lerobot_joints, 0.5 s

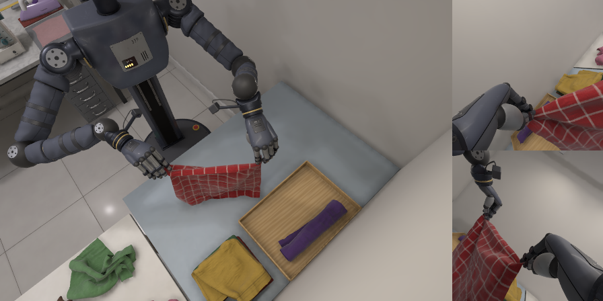R joints 53 53 -59 129 6 -51 65, 568 -113 1105, 65 26 -72, 66 27 70, 0, tips 13 51 123, 23 53 126, 1 51 127, -13 47 122, -27 49 109. L joints 58 21 -31 88 31 -76 17, 708 140 1106, 30 -8 -95, -92 24 -31, 0, tips 15 -45 124, 22 -49 125, 2 -48 126, -12 -47 122, -28 -49 109. Torso joints 727. Base. Camera 987 -93 1835, -44 20 -88, 54 84 -8
{"right_j1.pos": 52.7, "right_j2.pos": 52.9, "right_j3.pos": -58.9, "right_j4.pos": 128.9, "right_j5.pos": 5.8, "right_j6.pos": -50.9, "right_j7.pos": 65.0, "right_grip.pos": 0, "right_thumb_x.pos": 13.2, "right_thumb_y.pos": 50.5, "right_thumb_z.pos": 123.2, "right_index_x.pos": 22.7, "right_index_y.pos": 52.7, "right_index_z.pos": 126.4, "right_middle_x.pos": 1.2, "right_middle_y.pos": 50.7, "right_middle_z.pos": 126.7, "right_ring_x.pos": -12.8, "right_ring_y.pos": 47.4, "right_ring_z.pos": 121.6, "right_little_x.pos": -27.2, "right_little_y.pos": 48.9, "right_little_z.pos": 108.7, "left_j1.pos": 58.5, "left_j2.pos": 20.9, "left_j3.pos": -31.1, "left_j4.pos": 88.0, "left_j5.pos": 31.1, "left_j6.pos": -75.7, "left_j7.pos": 17.5, "left_grip.pos": 0, "left_thumb_x.pos": 14.9, "left_thumb_y.pos": -44.7, "left_thumb_z.pos": 123.5, "left_index_x.pos": 22.2, "left_index_y.pos": -49.2, "left_index_z.pos": 125.3, "left_middle_x.pos": 1.8, "left_middle_y.pos": -48.5, "left_middle_z.pos": 125.8, "left_ring_x.pos": -12.2, "left_ring_y.pos": -46.6, "left_ring_z.pos": 121.9, "left_little_x.pos": -28.0, "left_little_y.pos": -49.2, "left_little_z.pos": 109.4, "t1.pos": 727.1, "forward.pos": 0.0, "left.pos": 0.0, "turn_left.pos": 0.0}

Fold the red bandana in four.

{"right_j1.pos": 48.4, "right_j2.pos": 51.8, "right_j3.pos": -61.5, "right_j4.pos": 134.4, "right_j5.pos": 4.1, "right_j6.pos": -55.0, "right_j7.pos": 64.4, "right_grip.pos": 0, "right_thumb_x.pos": 19.7, "right_thumb_y.pos": 83.2, "right_thumb_z.pos": 103.7, "right_index_x.pos": 18.2, "right_index_y.pos": 27.7, "right_index_z.pos": 114.2, "right_middle_x.pos": 5.3, "right_middle_y.pos": 37.7, "right_middle_z.pos": 119.5, "right_ring_x.pos": -12.8, "right_ring_y.pos": 47.4, "right_ring_z.pos": 121.6, "right_little_x.pos": -27.1, "right_little_y.pos": 48.9, "right_little_z.pos": 108.7, "left_j1.pos": 48.3, "left_j2.pos": 27.5, "left_j3.pos": -28.7, "left_j4.pos": 100.2, "left_j5.pos": 31.6, "left_j6.pos": -75.7, "left_j7.pos": 19.6, "left_grip.pos": 0, "left_thumb_x.pos": 19.9, "left_thumb_y.pos": -77.4, "left_thumb_z.pos": 105.0, "left_index_x.pos": 18.7, "left_index_y.pos": -29.0, "left_index_z.pos": 115.3, "left_middle_x.pos": 5.1, "left_middle_y.pos": -37.5, "left_middle_z.pos": 119.7, "left_ring_x.pos": -12.2, "left_ring_y.pos": -47.4, "left_ring_z.pos": 122.0, "left_little_x.pos": -27.8, "left_little_y.pos": -49.4, "left_little_z.pos": 109.4, "t1.pos": 727.1, "forward.pos": 0.0, "left.pos": 0.0, "turn_left.pos": 0.0}
